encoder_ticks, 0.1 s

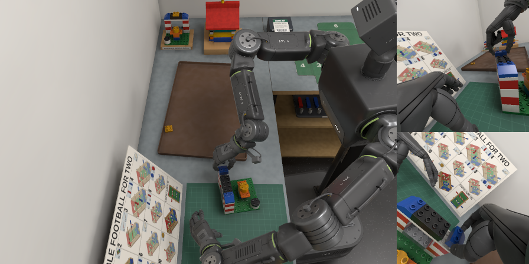R joints 100 8 -111 101 57 -74 103, 501 63 122, 0 -1 -100, 100 0 0, 15, tips 13 20 104, 12 57 105, 6 38 53, -8 35 48, -18 35 43. L joints 88 36 -139 47 -162 -69 -85, 577 230 66, -28 -51 -81, -56 78 -30, 81, tips 13 10 103, 18 -89 104, 3 -90 105, -11 -90 102, -24 -88 86. Torso joints 681. Base. Camera 626 634 1093, -5 -61 -79, -99 14 -5
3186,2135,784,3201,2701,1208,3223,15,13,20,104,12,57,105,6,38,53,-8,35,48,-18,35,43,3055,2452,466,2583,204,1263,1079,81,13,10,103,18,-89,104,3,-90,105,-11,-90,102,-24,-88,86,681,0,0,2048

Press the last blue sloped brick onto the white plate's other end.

3184,2124,778,3193,2699,1215,3234,0,16,49,93,18,28,92,6,38,53,-8,34,48,-18,35,43,3054,2452,466,2583,204,1264,1079,81,13,10,103,18,-89,104,3,-90,105,-11,-90,102,-24,-88,86,681,0,0,2048
